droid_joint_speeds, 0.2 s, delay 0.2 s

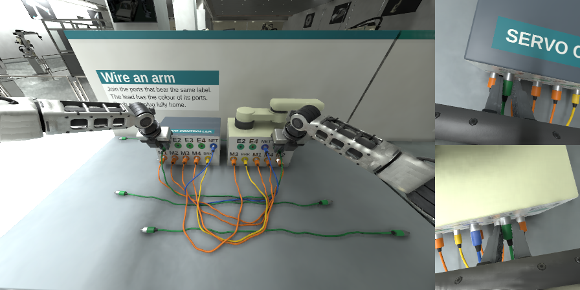R joints 69 37 -65 78 56 -76 36, 617 -231 126, 44 1 -90, 2 -100 0, 16. L joints 101 40 -118 80 83 -51 46, 611 256 128, 45 1 -89, 1 -100 0, 15. Torso joints 459. Base. Head 3 36. Camera 124 4 498, 81 4 -59, 5 -100 0

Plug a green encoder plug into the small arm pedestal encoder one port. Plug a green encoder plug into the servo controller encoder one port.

[0.02, -0.01, 0.00, 0.00, 0.04, -0.06, -0.03, 0.74, 0.01, 0.01, 0.01, 0.02, 0.04, -0.04, -0.03, 0.74, 0.000, 0.002, 0.000, 0.00, 0.00, 0.00]
